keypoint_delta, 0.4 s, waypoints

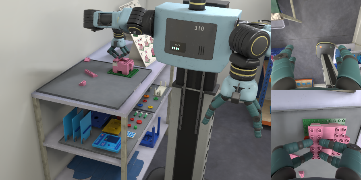R -89 637 1673, 0 100 0, 92 0 -40, 12, tips 19 -14 109, 19 14 109, -19 15 109, -19 -15 109. L 262 416 640, 0 100 0, -90 0 43, 112, tips 19 66 131, 19 -66 131, -19 -66 131, -19 66 131. Base. Camera 728, 1 45 89, 100 -2 0

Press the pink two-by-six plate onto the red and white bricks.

R498501499508500494487501503t500504498i500493495m500491493r500510492 L500500500 B500500500
